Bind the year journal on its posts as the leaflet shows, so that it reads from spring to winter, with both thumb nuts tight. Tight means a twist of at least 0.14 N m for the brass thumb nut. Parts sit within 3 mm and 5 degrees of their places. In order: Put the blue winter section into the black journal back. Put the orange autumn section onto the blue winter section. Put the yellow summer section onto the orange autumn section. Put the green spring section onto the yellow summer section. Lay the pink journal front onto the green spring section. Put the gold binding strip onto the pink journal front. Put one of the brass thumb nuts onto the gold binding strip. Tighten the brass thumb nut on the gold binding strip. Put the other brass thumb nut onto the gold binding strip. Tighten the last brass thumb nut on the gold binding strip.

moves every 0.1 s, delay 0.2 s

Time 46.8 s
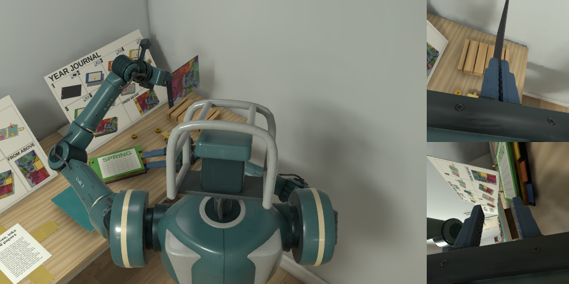C543 R445753500401515497515598510032e568758466 L465698540551561561581491442002e398712461

R546467509511498516500 L491490472486506492500
R549465508512498518500 L492490471485506492500
R550465506513497519500 L492489471485506492500
R551466505514496520500 L491489471485506492500
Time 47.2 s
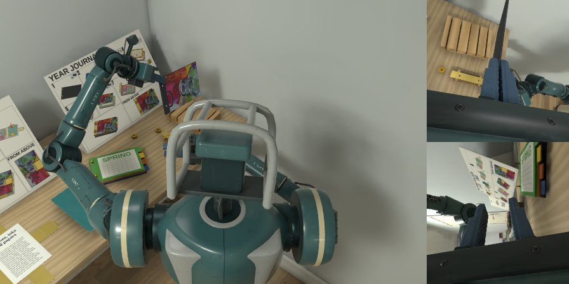C543 R463741503400496495495597522030e576765459 L461694528562566543574470440002e395710459

R551467505514496520500 L491488471485505493500
R550468506514495520500 L491488471485505493500
R547469507514495520500 L491488471486506493500
R534472506512496517500 L491490474487506493500
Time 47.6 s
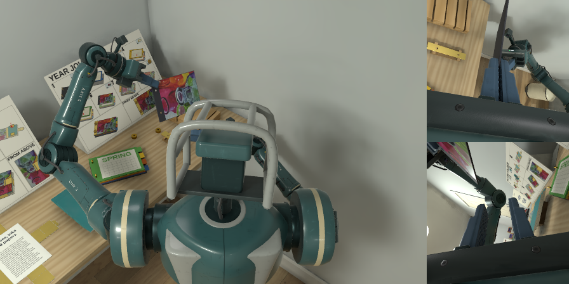C543 R484727506406470487467586539030e578769454 L457689515572566523565449444002e393709457

R518477503509496512500 L493491477488505494500
R503483500505497507500 L495494484491503495500
R495489499502499503500 L497496491495501497500
R494495499
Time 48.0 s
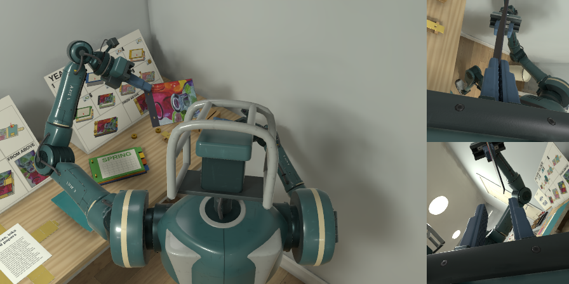C543 R496716508415453475447570548030e574767457 L454685505579562506556434450002e392709456

L500499499
hold
hold
hold
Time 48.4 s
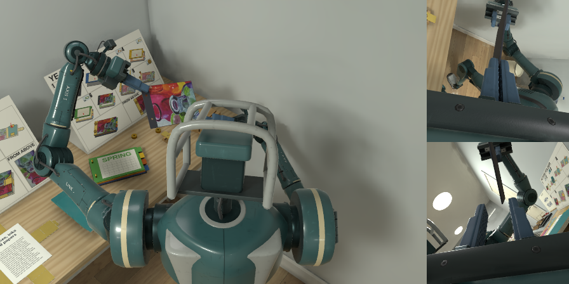C543 R495714507416452474446569549030e573767457 L453685503580560504554431452002e392709456

R495499499
R490497497501499500495
R483494495501498500500
R479491495501498499493
R479491495
R484492495500500500500
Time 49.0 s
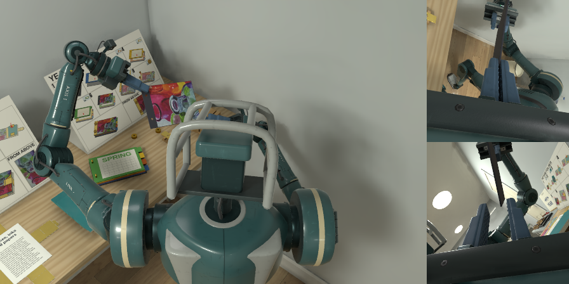C543 R490713506416453472445568548021e569766459 L453685503580560504555432452002e391709456

R491495497
L500500500
R500500500
R500500500500500500480
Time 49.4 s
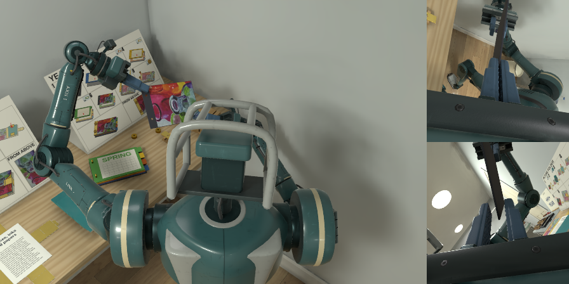C543 R484710504416453472445568548020e567765460 L453685503580560504554432452002e392709456

hold
hold
hold
hold
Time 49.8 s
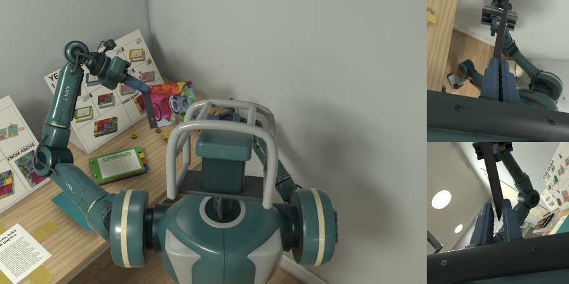C543 R484710504416453472445568548004e567765460 L453685503580560504554432452002e391709456

hold
L500500500500501500518
hold
hold
hold
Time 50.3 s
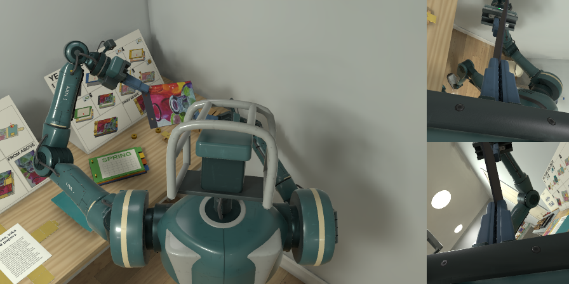C543 R484710504416453472446568548001e567765460 L453685503580560504554431452006e392709456

hold
hold
L498498500
L494495499
R499501500 L490493500500498500500
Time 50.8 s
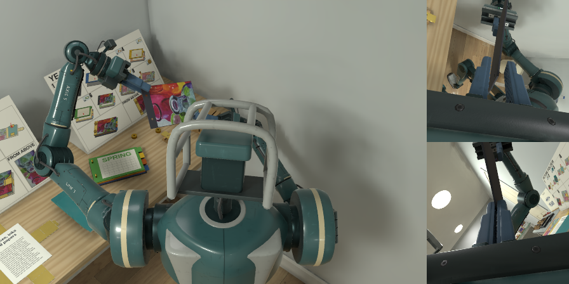C543 R484710504416453472445568548001e567765460 L453685503580560503554431451020e392709456

R497503500499500498500 L488493502499496500500
R490509499496501495500 L494499506499491501500
R480516499493502490500 L505509512498485502500
R470525498489503485500 L516522518497479503511
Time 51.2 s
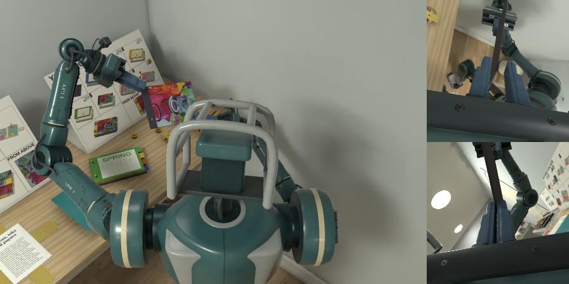C543 R483711504415455472447570548001e568765460 L449682504579560506556431454020e391707455

R461533498486504479500 L523532523496475504500
R456538497484505476500e507494505 L525539526496473506521
R452539495483505475500e504488511 L525543529495473508500
R453539496483505476500e503480517 L521544530495474509500
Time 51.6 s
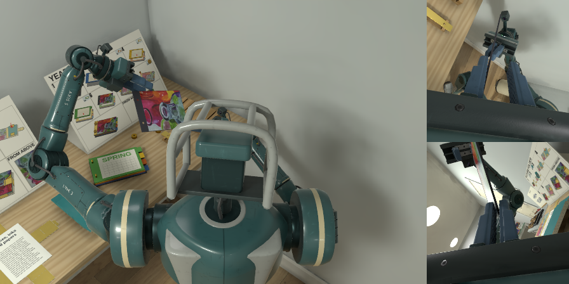C543 R470722503406471483466587537010e570765460 L455692512570566528571433478037e389710452

R453536494484504476500e499472524 L520547531496475510500
R459535496485504478500 L515546529497475512500
R467529495488503483500 L511545528497475513500
R477521496492502489500 L511537523498479511500
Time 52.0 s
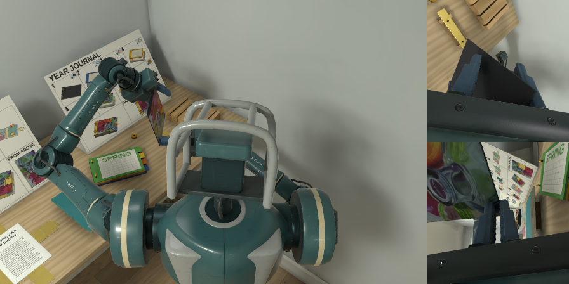C543 R452739502400501494500599517000e570757467 L462710524544577545583446511051e394710458

R487510497 L508522513500487505500
L507506506
hold
hold
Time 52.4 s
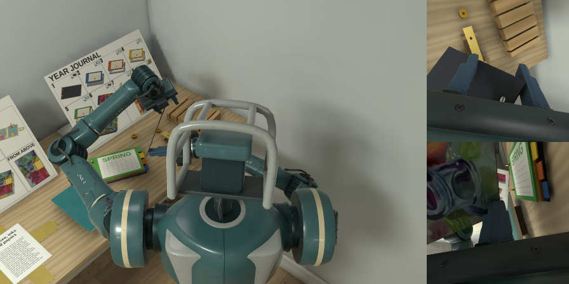C543 R446748501401514497514599507000e567753470 L464722532520584550587461531048e400710463

hold
R500500500 L500500500500500500500
hold
R499500500
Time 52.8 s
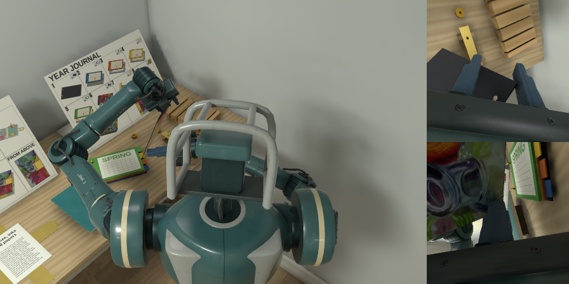C543 R445747500401514497514599508000e567753470 L465722532521584551586459532044e400710463

R498499501
R497499501 L500500500
L501500499
L502501499
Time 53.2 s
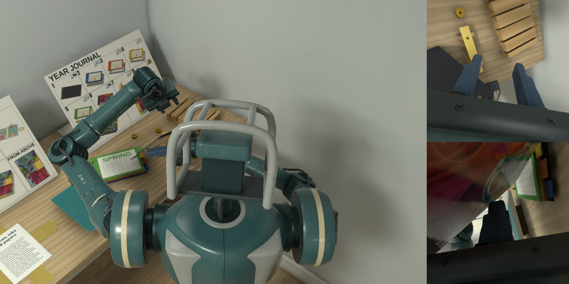C543 R444747501401514497514599508000e566753470 L465722532521584551586459532043e400710463

R500500501 L502503500
R500500502 L500504501
R500500502 L499505501499500501500
R501500503 L498506501
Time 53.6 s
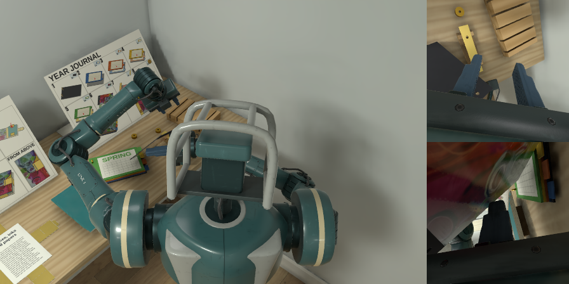C543 R444747501401514497514599508000e566753470 L465723532521584551586459532043e400711463

R501501503 L497508502499500500500
R501501504 L496509503499499500500
R501501504 L496509503498499500500
R502501504 L497509502
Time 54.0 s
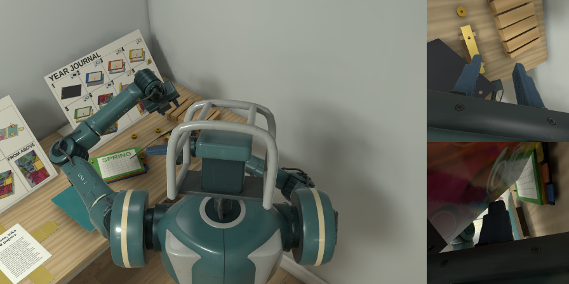C543 R444747502401514497514599508000e565753470 L464726532521584549586460533043e399712463

R501501504 L497510502499500501500
R501501504 L497510502499499501500
R501500504 L497510503
R501501504 L497509502499499500500
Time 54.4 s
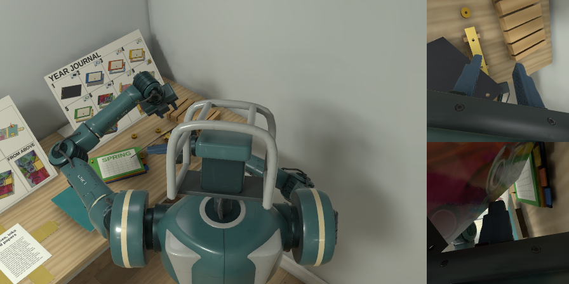C543 R445747504401514496514599508000e565753470 L463730533519586548586462534043e399713463

R500500503 L496508502498500500500
R500500503 L497507502
R501500503 L498506501499500501500
L499504501
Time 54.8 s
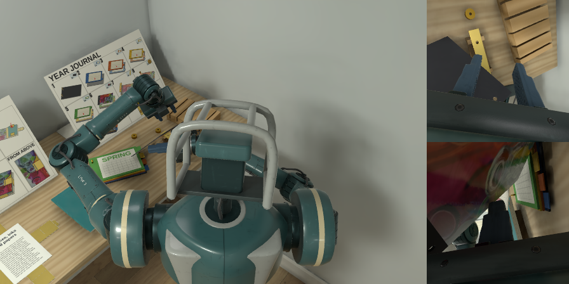C543 R445747505401514496514599508000e565753470 L462733534519587546586462536043e399715463

L500502501
R500501501
L500501500
hold
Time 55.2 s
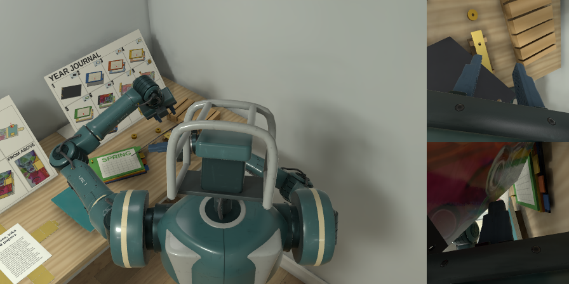C543 R445747506401514496514599508000e564753470 L461735535518587546586463536043e399715463

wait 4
L499500501
hold
hold
hold
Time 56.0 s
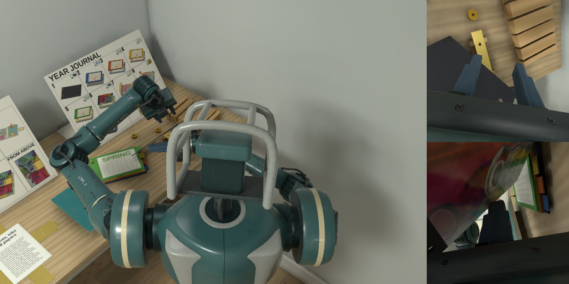C543 R445747506401514496514599508000e564753470 L461735535518587546586463536043e399715463

L496500496501502501500
L492501492503505503500
L485501487507509505500
L479501483509513508500
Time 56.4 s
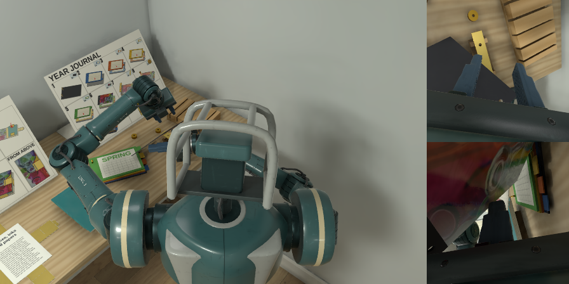C543 R445747506401514496514599508000e564753470 L460735534518587546587464534043e397715461

L475501479511516510500
L474501478512517511500
L474500479513517512500
L475499481513517512493
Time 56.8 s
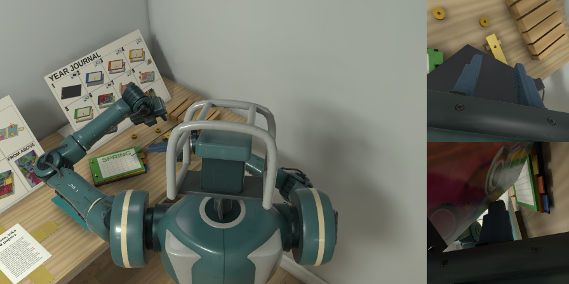C543 R445747506401514496514599508000e564753470 L451736526518582555595472511043e386716449

L478499482513516512500
L480500483513515513487
L482500484514515513500
L484501485514516513494
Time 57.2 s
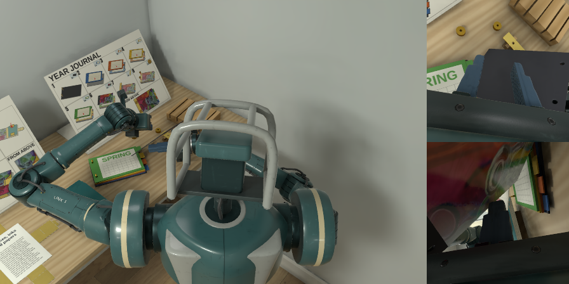C543 R445747506401514496514599508000e564753470 L441735518519573566598489484032e377716432

L486502485513515514500
L489503485513515515500
L492505485514515515500
L495507486513514514500
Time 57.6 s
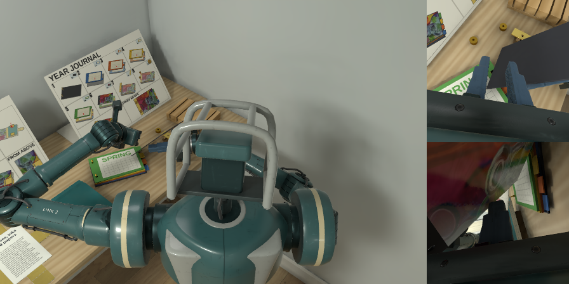C543 R445747506401514496514599508000e564753470 L435736512520563575592514463024e372713415

L498508486513514514500
L500509486513514515500
L502511485512513515500
L504512487511512514500
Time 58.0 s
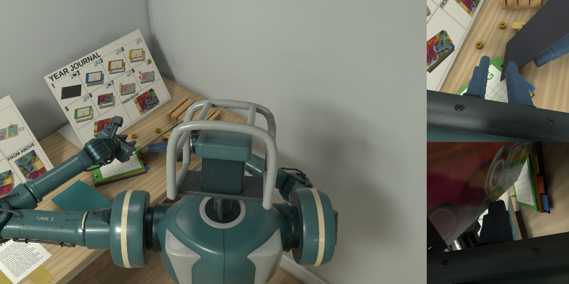C543 R445747506401514496514599508000e564753470 L433739506525552582576541450024e371710403

L505511489509509511500
L505508491506507508500
L503504495
L501501499501501501500
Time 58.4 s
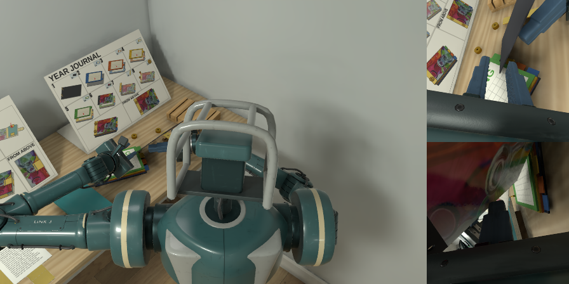C543 R445747506401514496514599508000e564753470 L435743501529544585559561448024e371707397

hold
L500500500
hold
hold
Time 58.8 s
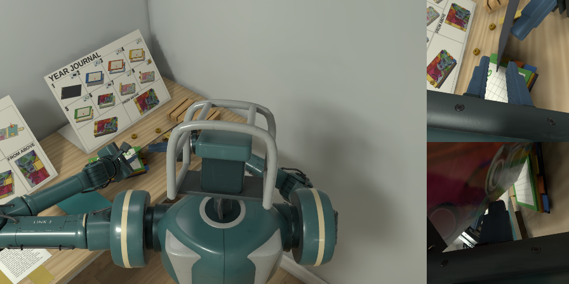C543 R445747506401514496514599508000e564753470 L436744500530543585557563448024e371707397

L501502503
L503506507
L505510512500499501500
L507513516
L508514519
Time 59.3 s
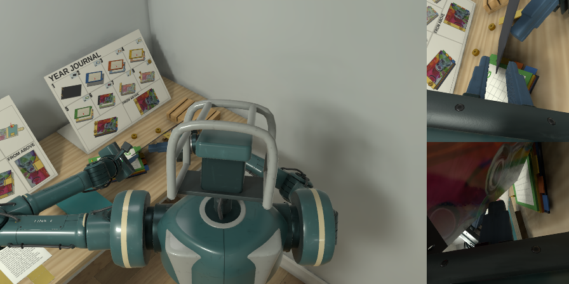C543 R445747506401514497514599508000e564753470 L437746503529543585557564448024e371709401

L507513519500500501500
L506511518
L505509516
L504506512
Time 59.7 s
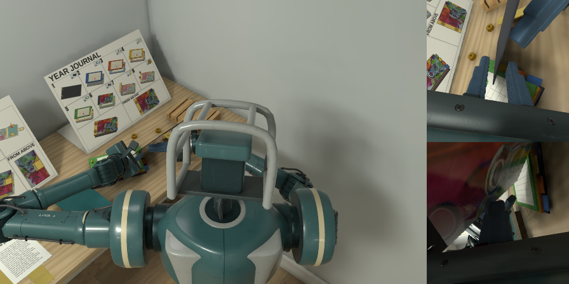C543 R445747506401514497514599508000e564753470 L440751510528544585556565448024e371715411

L503504508
L501502504
hold
hold
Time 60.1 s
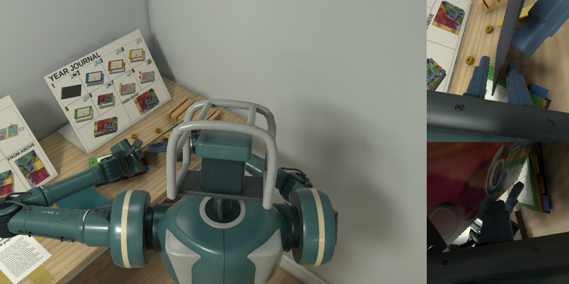C543 R445747506401514497514599508000e564753470 L441753514528544585556565448024e372718416

L500500500500500500476
hold
hold
hold
hold
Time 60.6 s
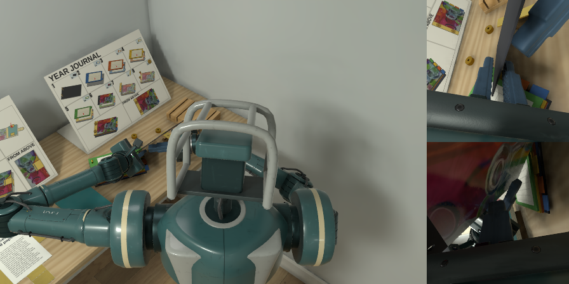C543 R445747506401514496514599508000e564753470 L441753514528544585556565448002e372718416

hold
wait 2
L500496501
L498492502
L496485504
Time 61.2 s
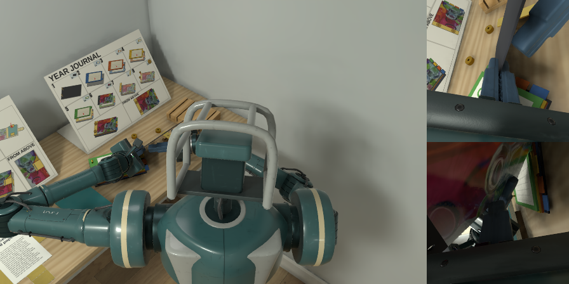C543 R445747506401514497513599508000e564753470 L441753514528544585556564448002e372718416

L494479505
L494474506500499498500
L495472507499497494500
R500499500 L497476507499494489500
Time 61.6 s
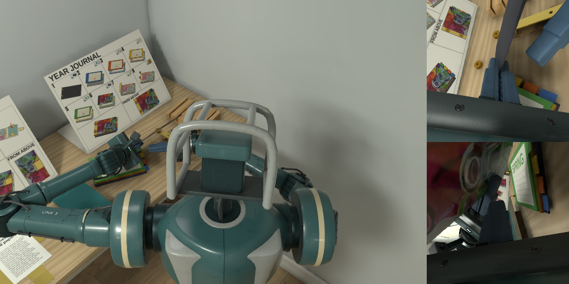C543 R445747506401514496514599508000e564753470 L439745516528544585557564448002e372716415

R501498501499501501510 L499482506498491484500
R503496505497502502506 L501487505497489480500
R506493508496502503515 L502489505497489478500
R508490512495503505500 L502490505497488478500
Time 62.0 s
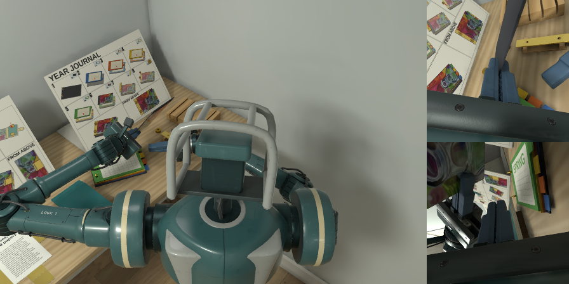C543 R446746507401513497512599506006e565753470 L438736519527541587575548454002e372715416

R510488514493504506525 L502490505497488477500e501500506
R510488514493504506500 L503491505497488477500e502499508
R510487514493504506509 L503490505497488478500
R510487514493504506500 L502491505497488478500
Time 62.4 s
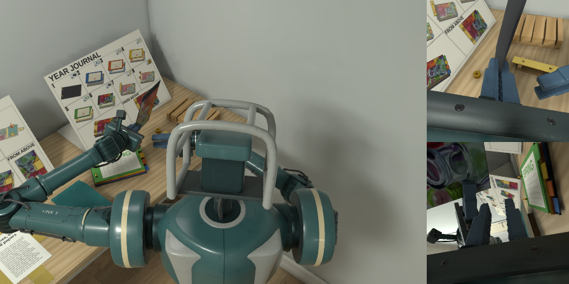C543 R449742512400505502505600496027e566754469 L439732521524536590593518467002e372716419

R510487515493504506500 L502491505497488477500
R510487514493504506500 L502491505497488477500
R510488514493504506500 L502491505497488478500
R511487515492504507500 L502491505497488477500
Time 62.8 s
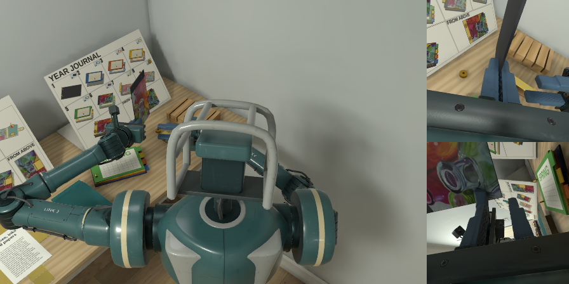C543 R453736518400497507496599486029e567755468 L440729523520534592598485484002e373717422

R510487515493504507500 L501491505497487477500
R510487514493504506500 L502491505497488477500
R510487514493504506500 L502491505497488477500
R511487515493504506500 L502491504497488478500
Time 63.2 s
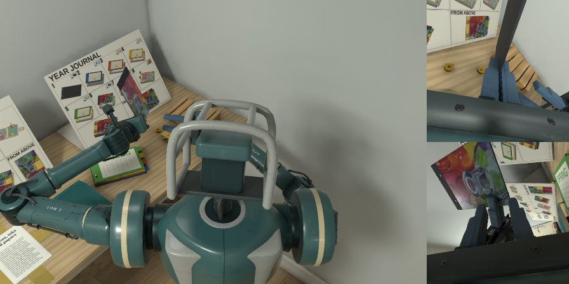C543 R457731524402489514486596476029e567755468 L441725525514532594588453503002e375720427

R510488514493504506500 L502491504497488478500
R509489512494504505500 L501491505497488478500e505502513
R507491510495503505500 L501492505497488477500
R504494507497502503500 L502492505497488477500
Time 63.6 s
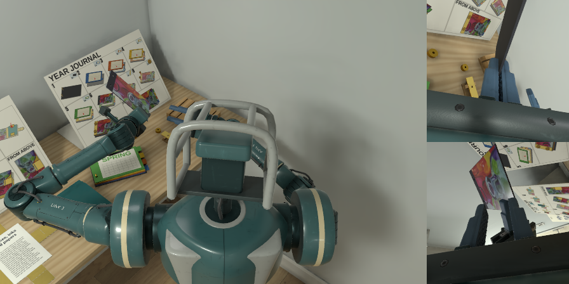C543 R461726530404483521477592467029e568755468 L441721527509533594567428519002e377722433

R499497504 L502492504497488478500
R494498503499500500500 L502493503497489481500
R490498502 L502494503498492485500
R489498502 L501496502499495490500
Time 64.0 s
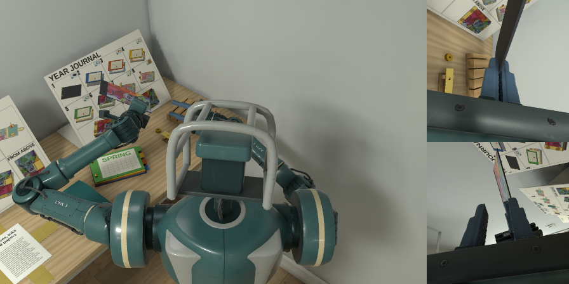C543 R461724532405481523474590465029e567755469 L442718529503536593537413532002e381724439

R492499502 L500499501499498496500
R495499501 L500500500499499499500
hold
R500500500
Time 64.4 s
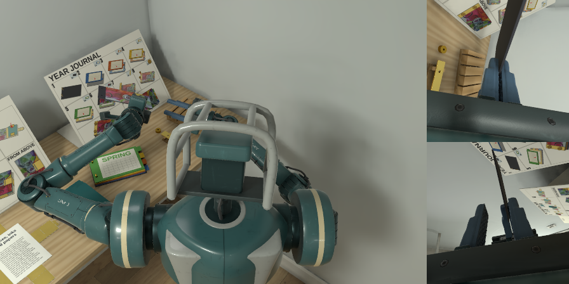C543 R458723533404481523474590465029e564753470 L442717529502537593527410535002e382724441

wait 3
R500500501
hold
hold
R500500500
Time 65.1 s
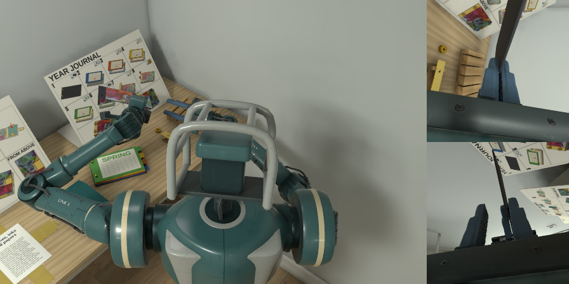C543 R458723533404481523474590465029e564753470 L442717529502537593527410535002e382724441

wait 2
R496500501500500501500
R491500501500500501496
R483500502501499501500
R478499503501499501496
R474498504500499501500
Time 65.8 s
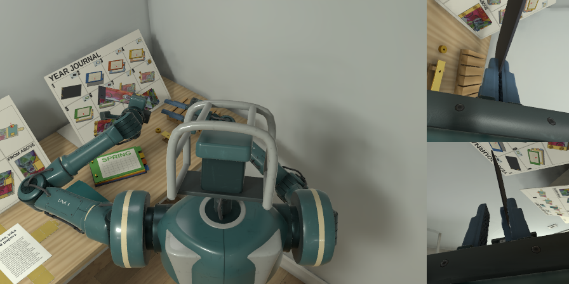C543 R454723534405480522473590465025e559753470 L442717529502537593527410535002e382724441

R474497505500499501500
R479497504
R484497503
R491498502
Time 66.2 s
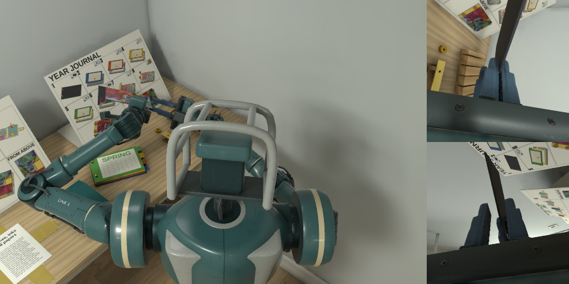C543 R444722535404478520472589465021e548750470 L442717529502537593527410535002e382724441

R496499501
R499500501
hold
hold
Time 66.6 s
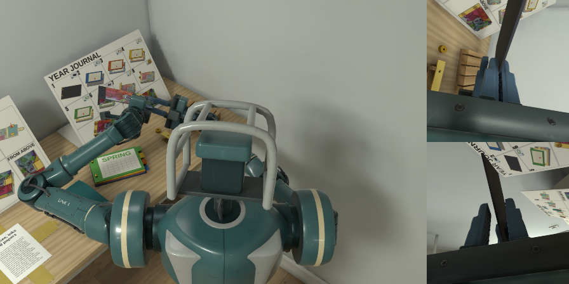C543 R441721536405478520472589465021e545748470 L442717529502537593527410535002e382724441

R500500500500500500478
hold
hold
hold
hold
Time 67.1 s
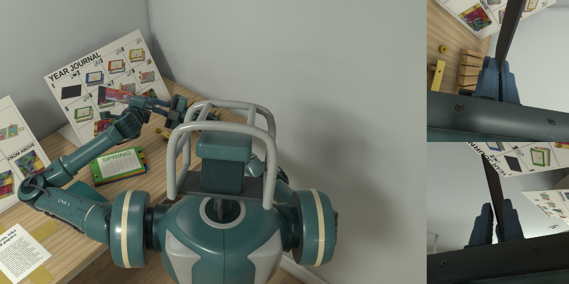C543 R441721536405478521472589465006e545748470 L442717529502537593527410535002e382724441

L501499500501500499500
hold
hold
L500499501501500499524
hold
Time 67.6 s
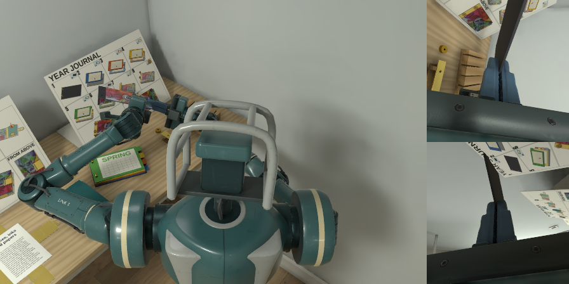C543 R441721536404479520472590465001e545748471 L442717529502537593527411535002e382724441

hold
L500501500500500500500
hold
hold
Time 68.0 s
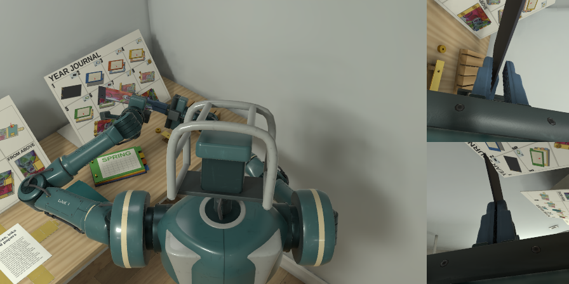C543 R441721536404479520472590465001e545748470 L442717530502537593527410535025e382724441

L500500499
L500497494
L500494487
L501489479499501500500
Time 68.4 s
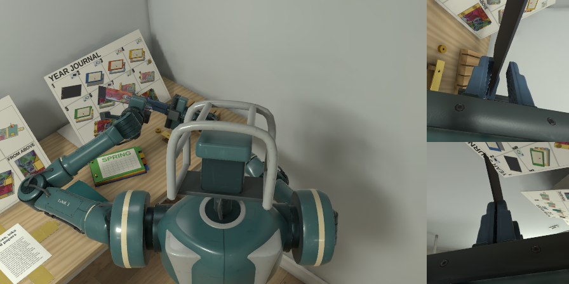C543 R441721536405479520472589465001e545748470 L442717529502537593527410535026e382724440

L502483474497503501500e492486490
L505476473495505503500
R500500499 L506471474492506505505
R500504496502499498500 L504469473490506507500
